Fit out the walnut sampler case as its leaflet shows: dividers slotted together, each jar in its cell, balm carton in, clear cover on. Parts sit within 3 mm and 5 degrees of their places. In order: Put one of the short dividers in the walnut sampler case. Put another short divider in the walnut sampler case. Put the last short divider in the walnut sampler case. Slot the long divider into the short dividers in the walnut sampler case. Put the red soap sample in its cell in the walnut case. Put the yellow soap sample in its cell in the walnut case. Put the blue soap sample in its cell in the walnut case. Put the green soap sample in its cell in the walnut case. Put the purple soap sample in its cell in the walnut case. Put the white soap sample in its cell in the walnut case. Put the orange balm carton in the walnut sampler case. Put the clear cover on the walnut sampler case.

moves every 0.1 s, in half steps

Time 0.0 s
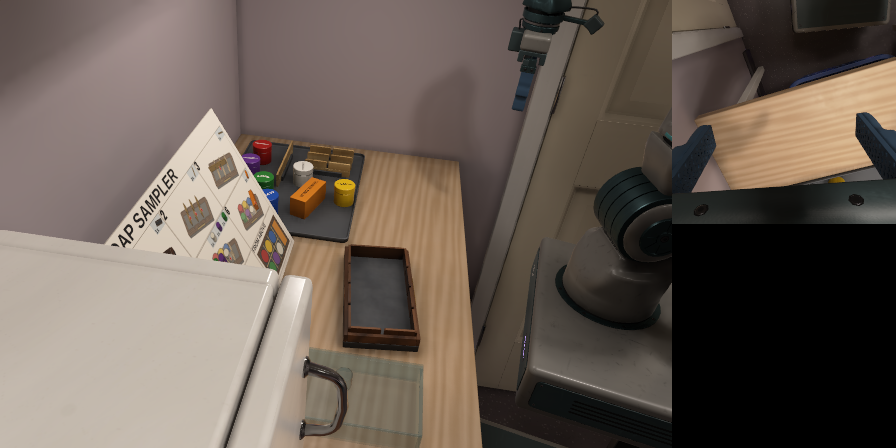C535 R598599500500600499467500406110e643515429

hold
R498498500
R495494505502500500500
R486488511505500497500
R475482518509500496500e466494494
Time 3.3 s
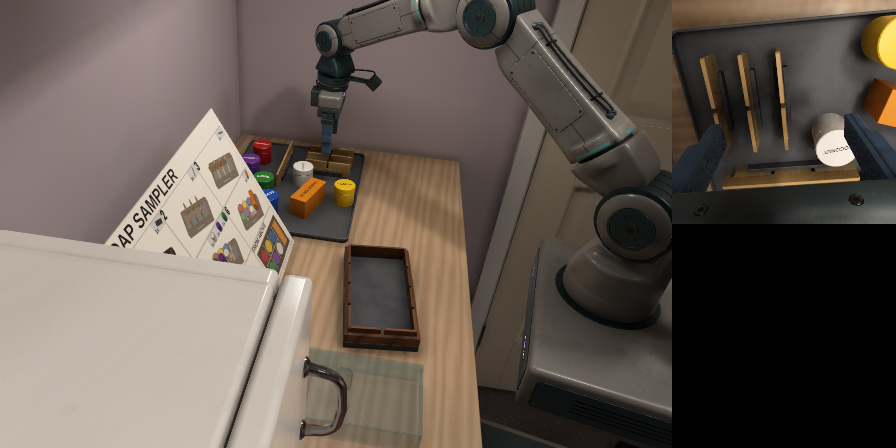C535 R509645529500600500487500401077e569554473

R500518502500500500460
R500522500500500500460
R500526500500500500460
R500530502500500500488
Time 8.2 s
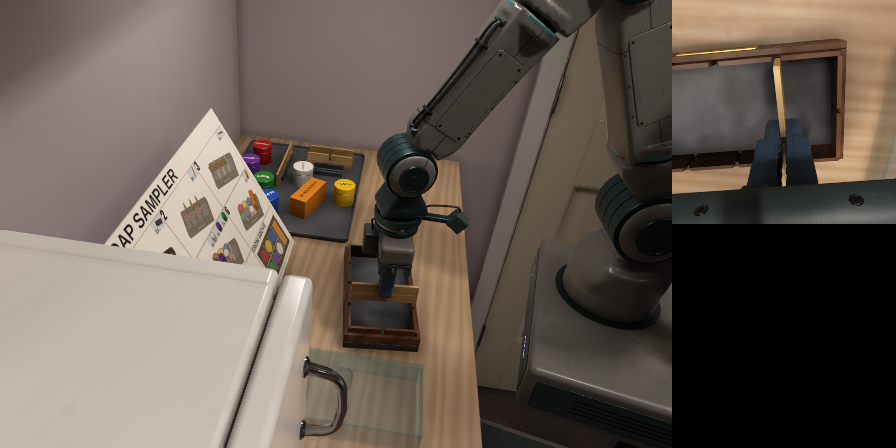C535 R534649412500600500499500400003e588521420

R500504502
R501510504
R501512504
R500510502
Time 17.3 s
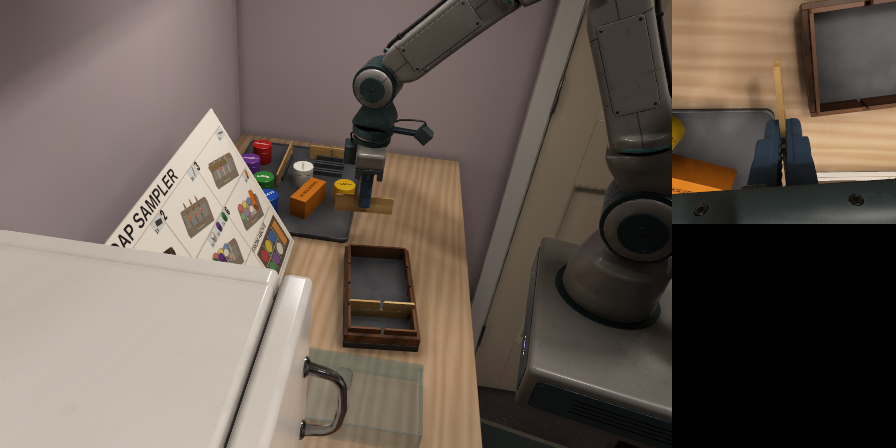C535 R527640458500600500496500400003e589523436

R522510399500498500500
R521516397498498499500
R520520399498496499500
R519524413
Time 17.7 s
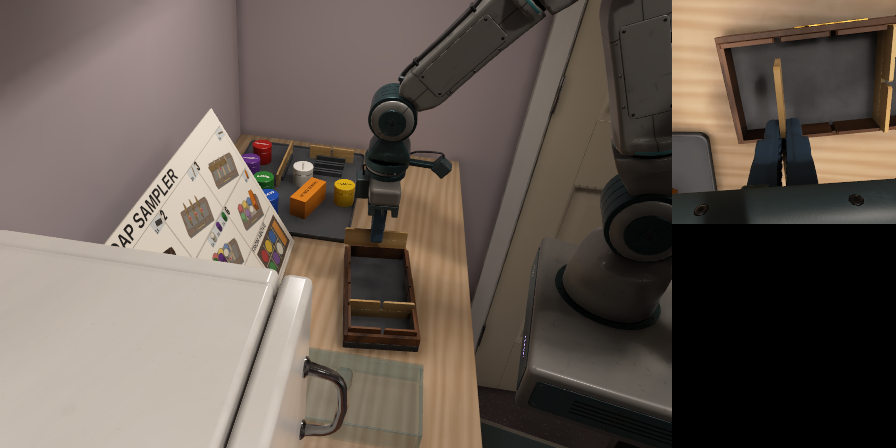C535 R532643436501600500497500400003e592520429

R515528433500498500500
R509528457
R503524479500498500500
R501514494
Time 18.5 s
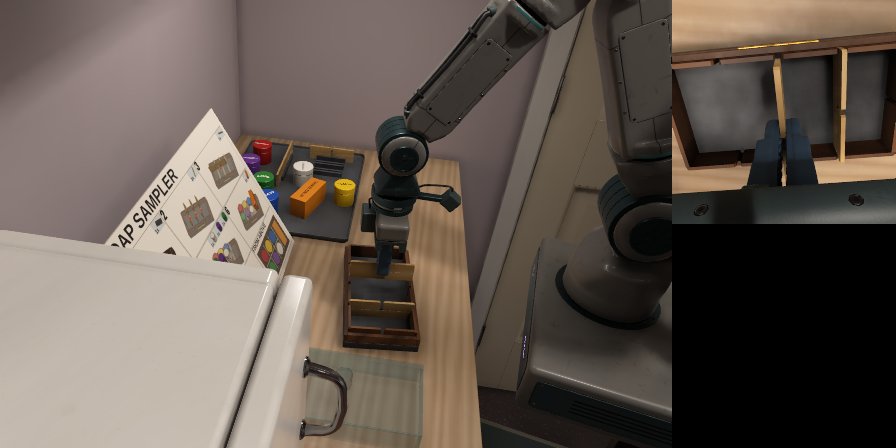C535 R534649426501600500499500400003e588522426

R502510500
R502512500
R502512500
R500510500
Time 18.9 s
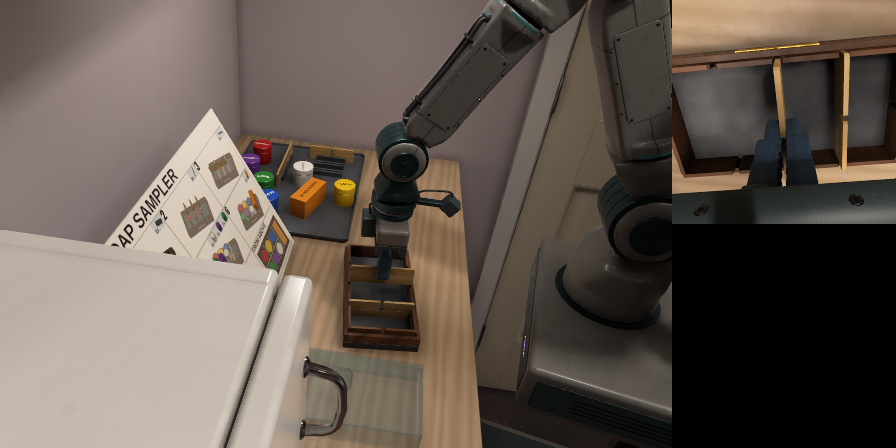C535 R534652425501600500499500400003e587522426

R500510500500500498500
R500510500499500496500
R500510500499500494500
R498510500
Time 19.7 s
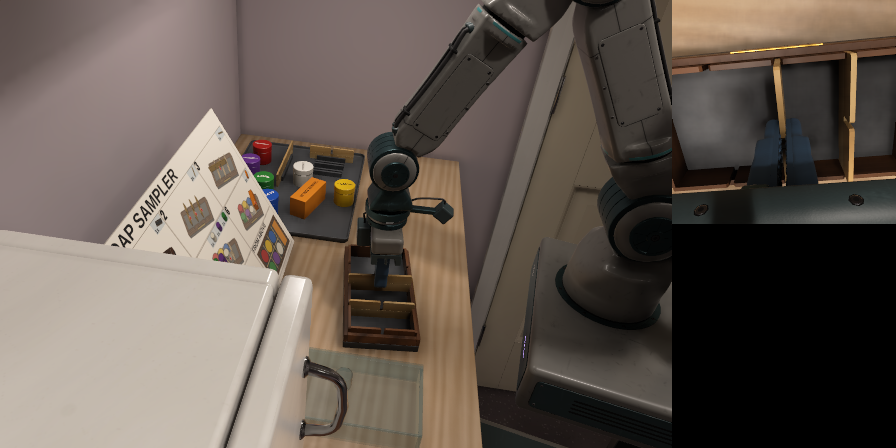C535 R534656426504600500499500400003e582525427

R500508500501500504500
R500508500501500504500
R500510500499500504500
R502510500499500504500
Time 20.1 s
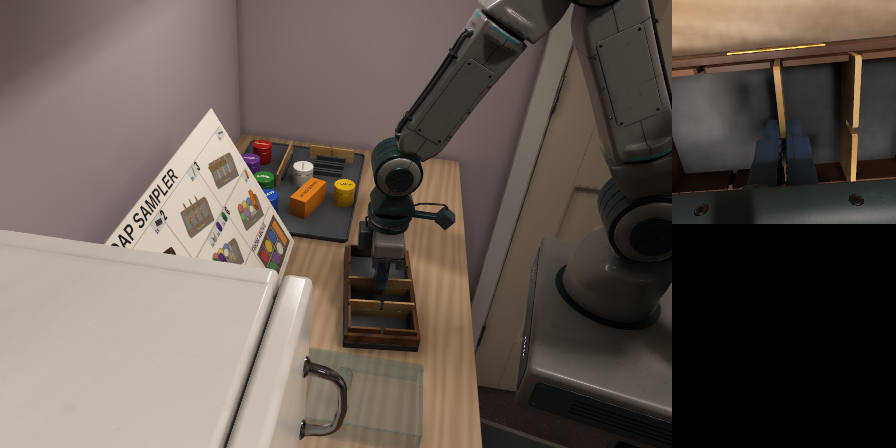C535 R534658426501600500499500400003e581525427

R502510500
hold
hold
hold
R500500500500500500519
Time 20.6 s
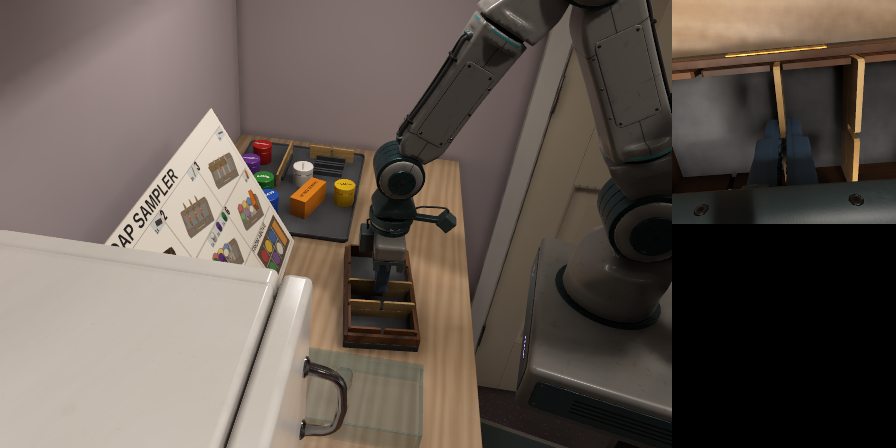C535 R534659425500600500499500400003e580526427

hold
hold
hold
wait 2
R500478500
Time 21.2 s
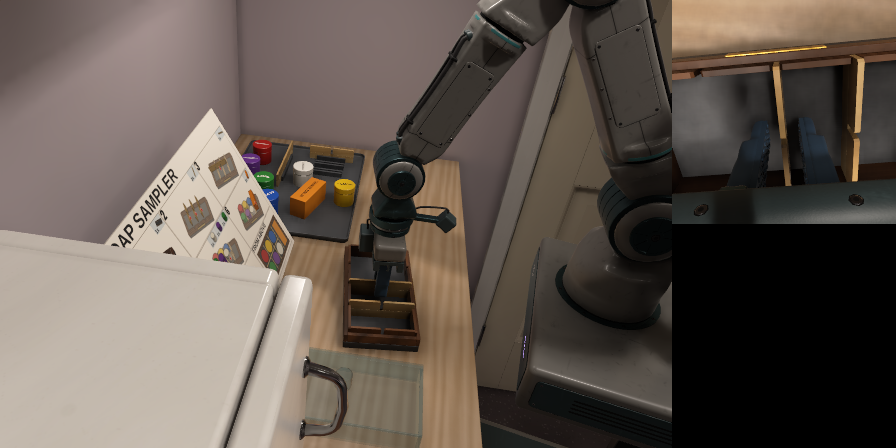C535 R534659425501600500499500400022e580526427

R499454506
R496442534500502500500
R488446564
R482460590500502500500
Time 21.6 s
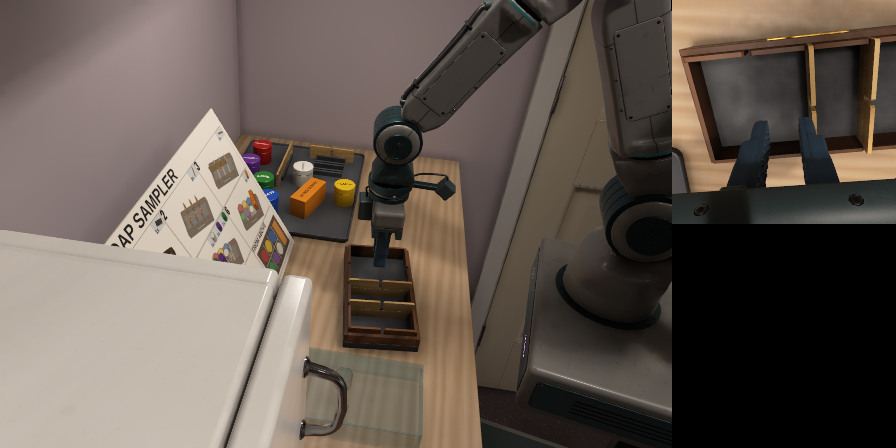C535 R532647435500600500498500400022e588522429

R480474601500502500500
R481482605500504500500
R480486607
R480490609502504500500
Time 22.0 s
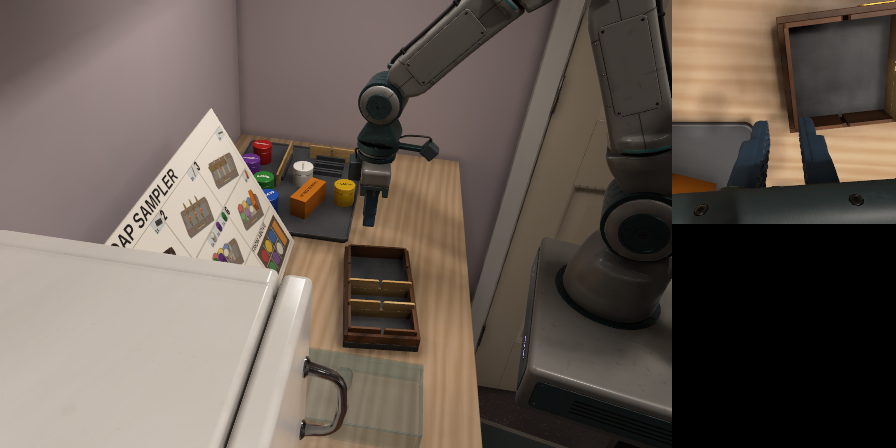C535 R528643457500600499496499400022e588523437

R480492609
R480494607500502500500
R482496607500504500500
R482498609
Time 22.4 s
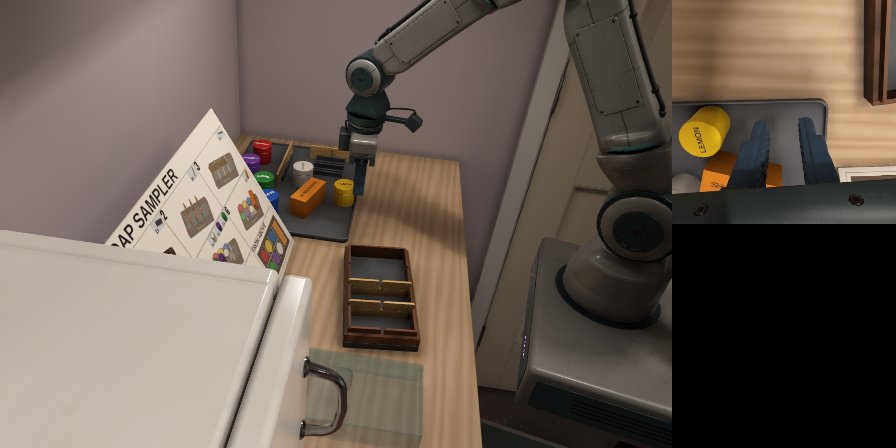C535 R524642480501600499493499400022e584528446

R480498607
R480498607502502501500
R480500607502504501500
R480502607500504500500
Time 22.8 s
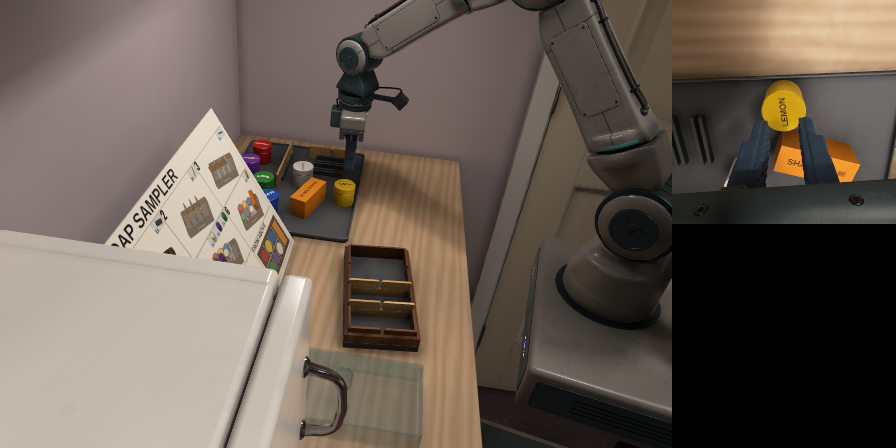C535 R520642503500600500492500400022e580535458

R480506609500504500500
R480508607
R479508605
R479510605500504500500
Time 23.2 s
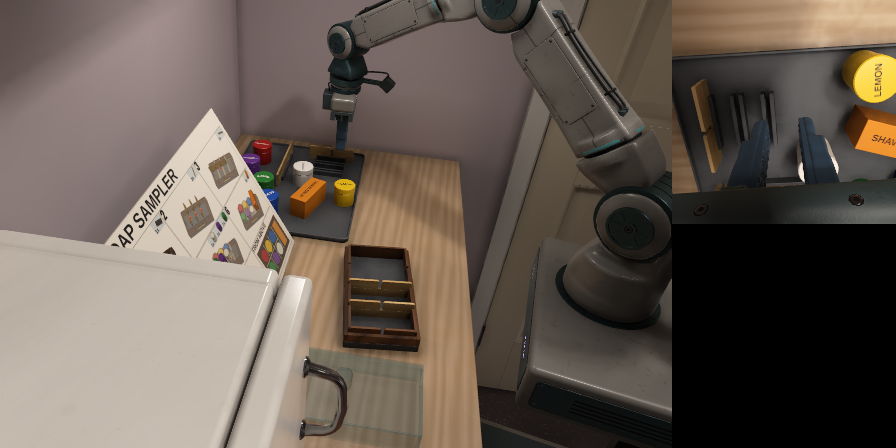C535 R515644526500600499490499401022e574547470

R481514605
R484520592502504501500
R487522575502502501500
R490520547
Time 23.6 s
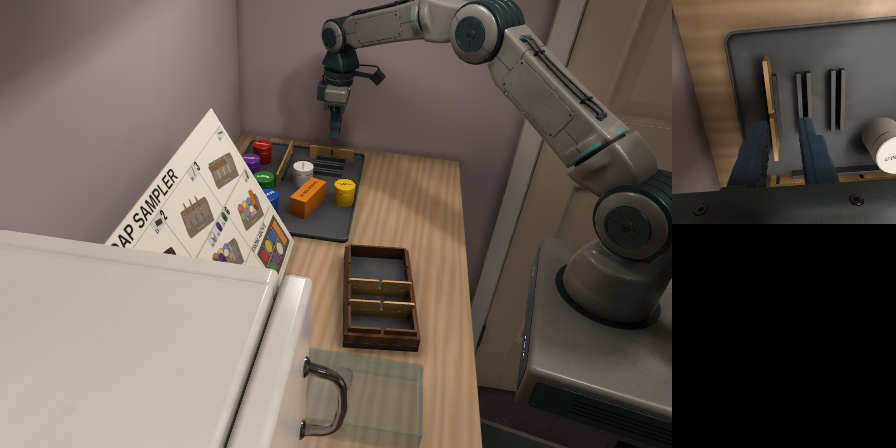C535 R512648544500600499488499401022e570564482

R494520526
R496510511
R499504502
hold
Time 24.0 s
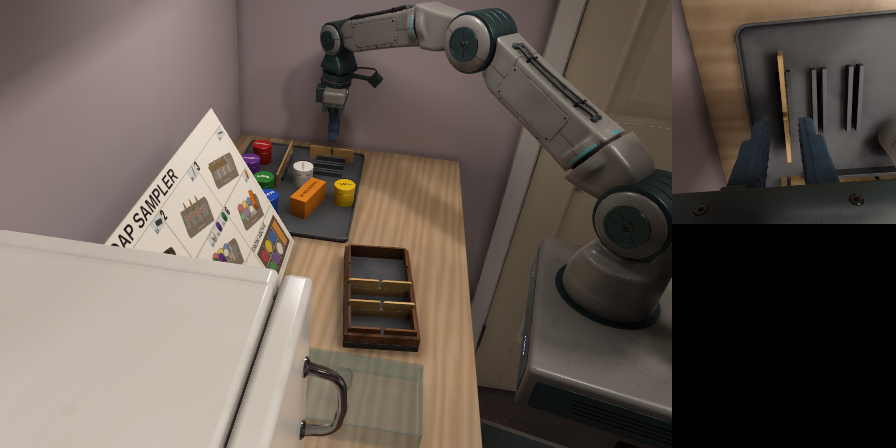C535 R511650546500600500488500401022e569569484

hold
hold
hold
R500520500
R500542500
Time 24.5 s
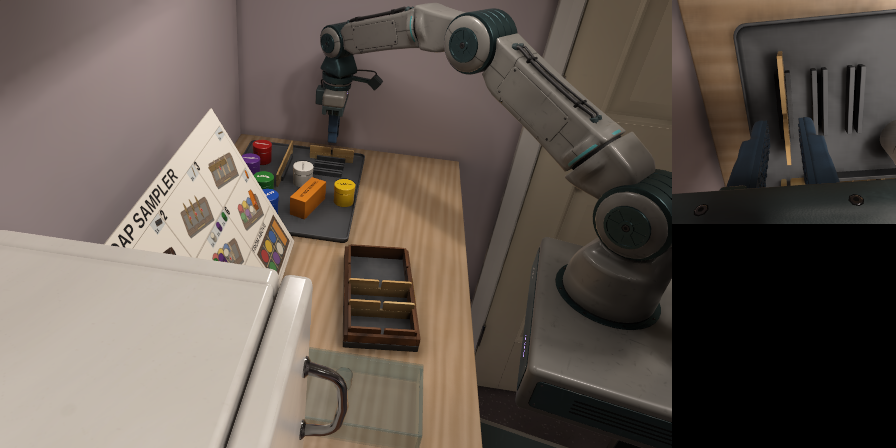C535 R511653546500600500488500401022e569569484

R500554500
R500548500
R500532498
R500516500
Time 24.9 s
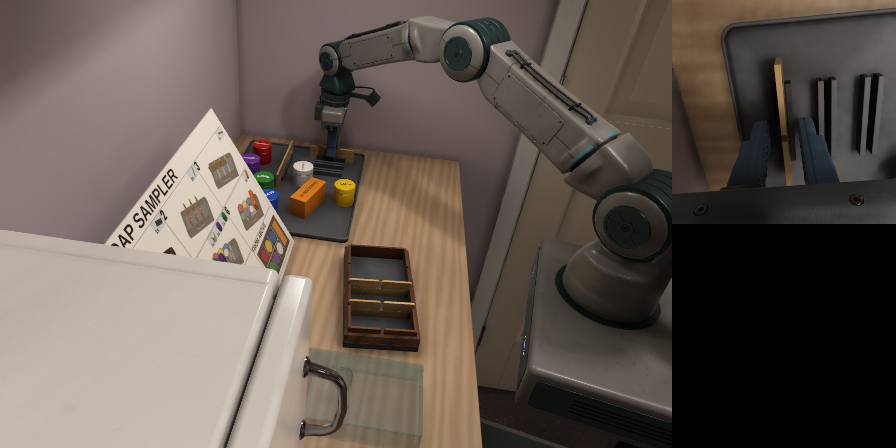C535 R511661546500600500488500401022e568573486

hold
R500500500
R500500500500502500478
hold
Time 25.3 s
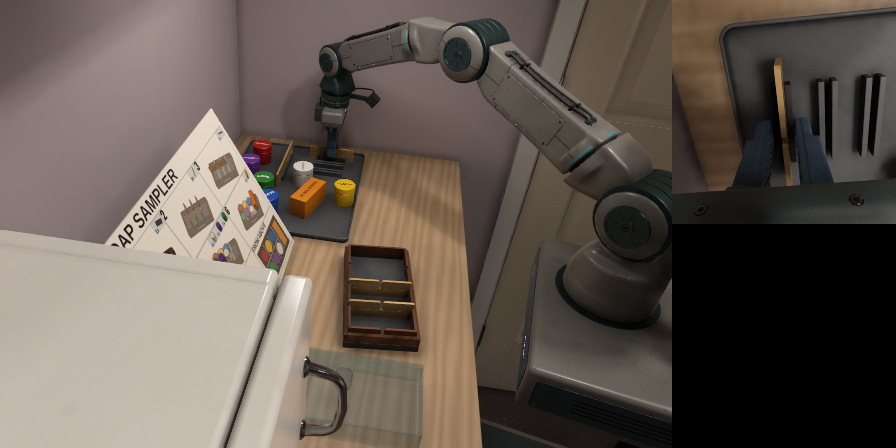C535 R511662546500600500487500401004e567573486

hold
hold
hold
hold
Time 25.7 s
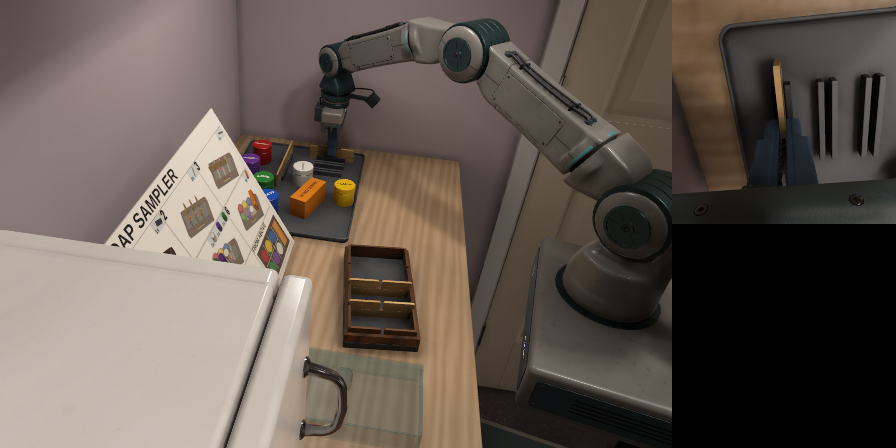C535 R511662546500600500487500401003e567573486

R500476500
R501450496
R505430476500498500500
R511428450
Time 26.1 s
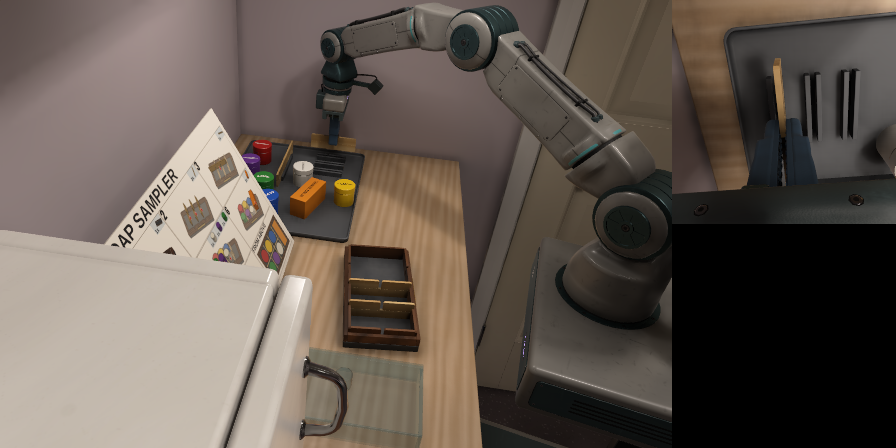C535 R512651543500600500488500401003e569567483

R517438422500496500500
R521454403
R521470395498496500500
R522478392
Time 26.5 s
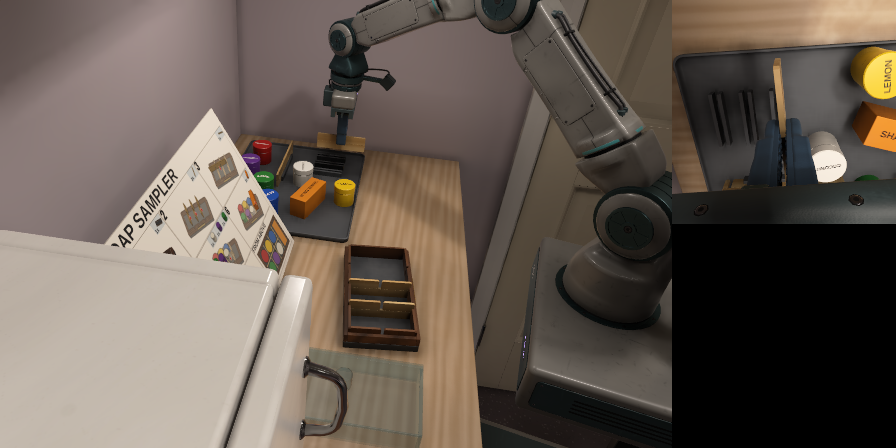C535 R516642523499600500490500400003e575547471

R524482390500496498500
R524484390
R522490390500496498500
R522494392
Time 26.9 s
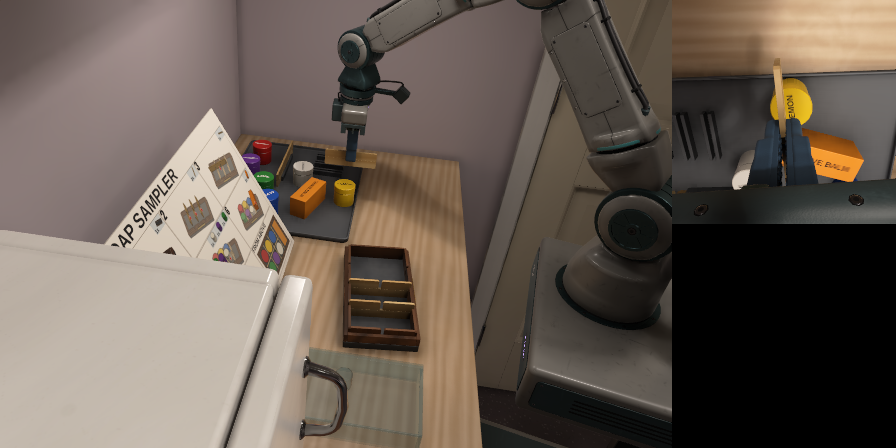C535 R521640502500600500492500400003e581534458

R524496392498498500500
R524498390498496500500
R524500390
R522504390500496498500
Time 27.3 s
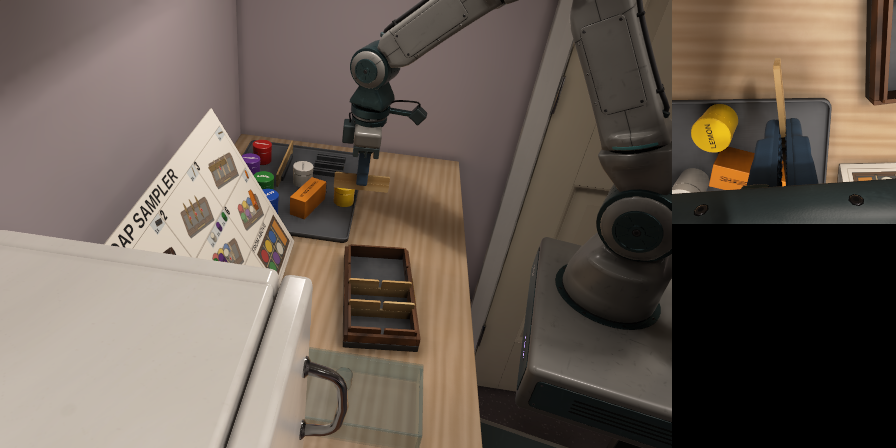C535 R526639479500600500494500400003e587526446

R522506390
R522510390500496498500
R522514390
R523520394498496500500
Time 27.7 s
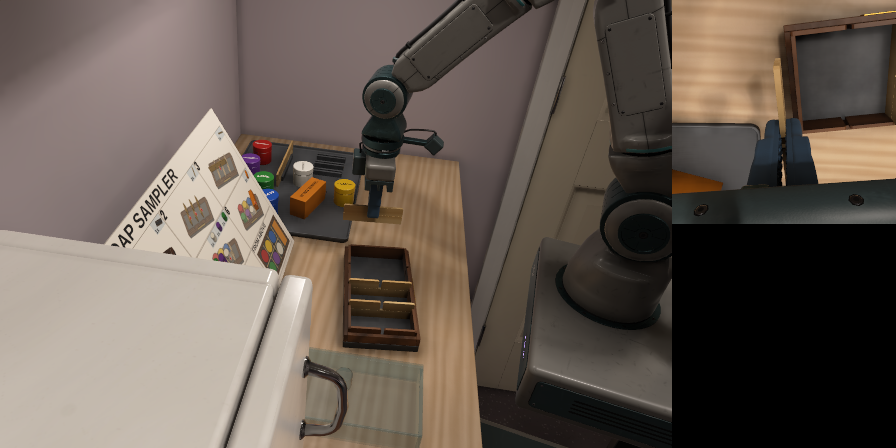C535 R531642452501600500497500400003e590522436

R520526407
R516530427500498500500
R510530455
R505524478
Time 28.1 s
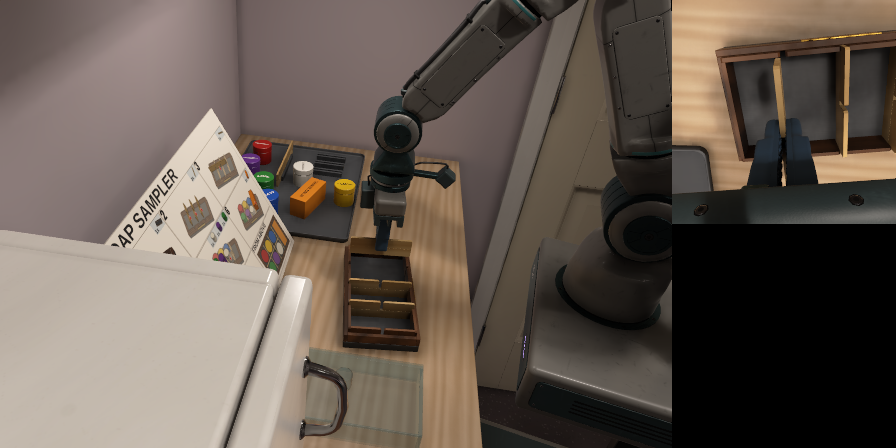C535 R534647439501600501499501400003e590521431

R501514494
hold
hold
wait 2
R502504500498498500500
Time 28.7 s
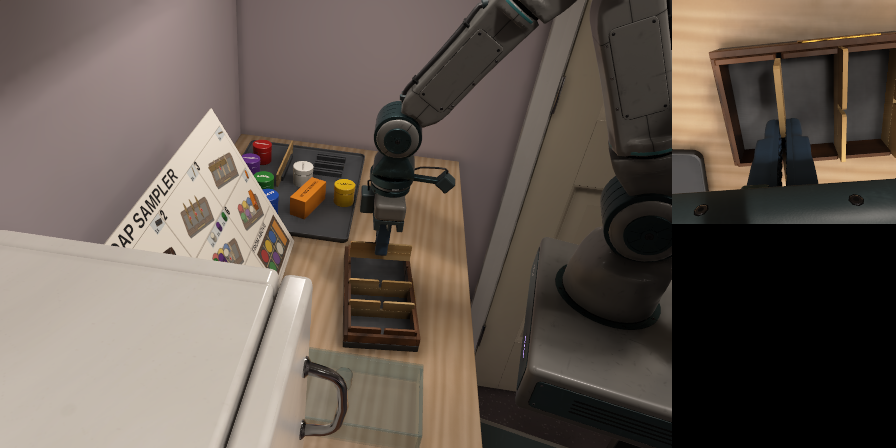C535 R534649439501600500498500400003e588522431

R502508500
R502512500
R500512500
R500512500500500498500
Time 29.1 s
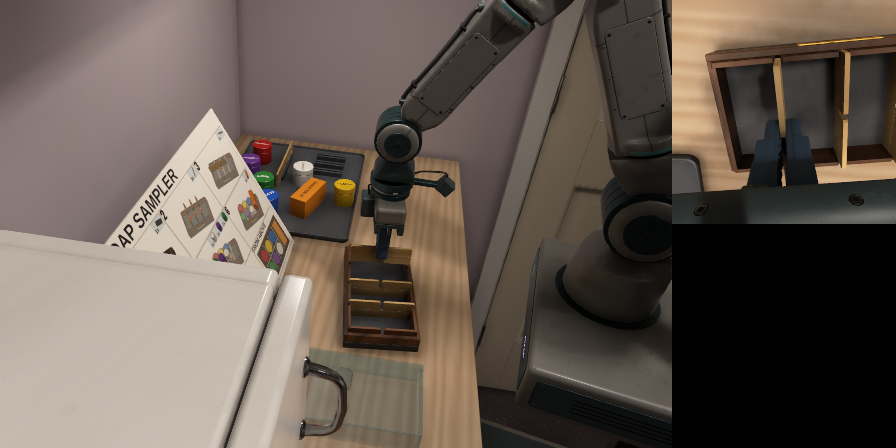C535 R534651438501600499499499400003e587523432

R500510500
R500510500501500496500
R500510500501500494500
R498510500
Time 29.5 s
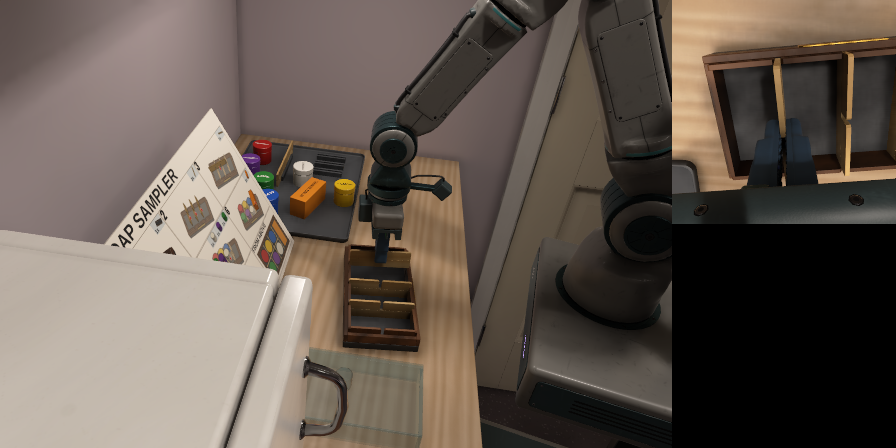C535 R534654438504600500499500400003e584524432

R498510500500500498500
R498508500
R498508500
R498508500
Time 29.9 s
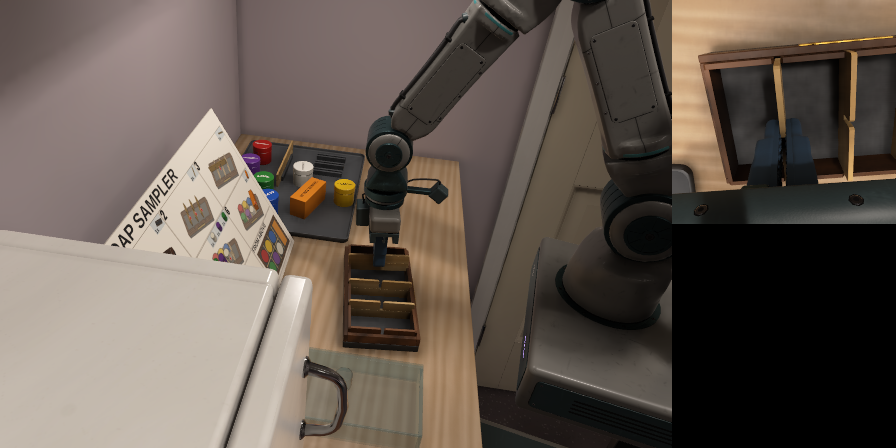C535 R534656438505600499499499400003e582525433

R500510500501500504500
R502510500501500506500
R502510500499500506500
R502510501
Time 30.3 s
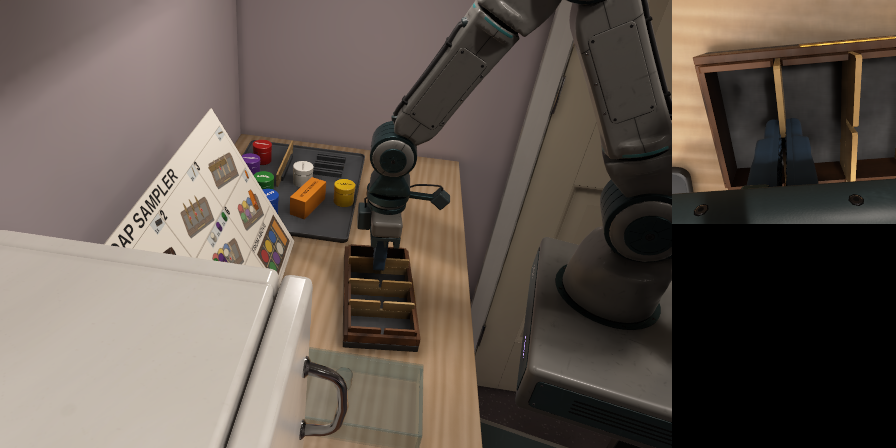C535 R534658438501600500499500400003e582526433

R500510502
hold
hold
hold
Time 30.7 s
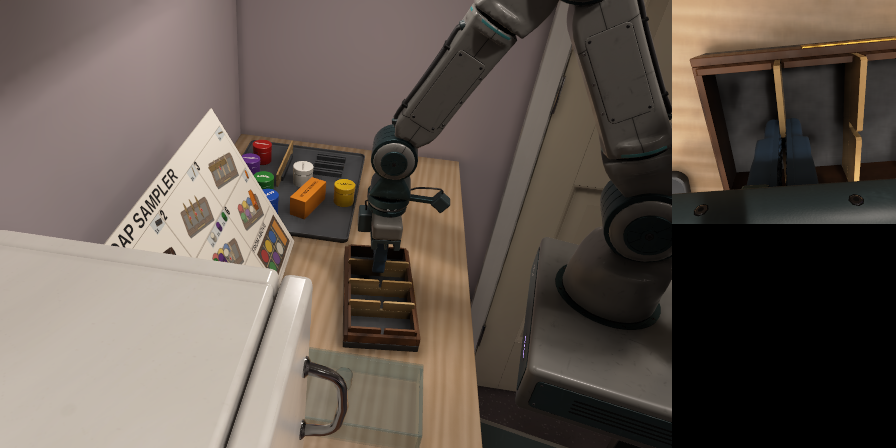C535 R534659439501600499499499400003e581526433

R500500500500500500519
hold
hold
hold
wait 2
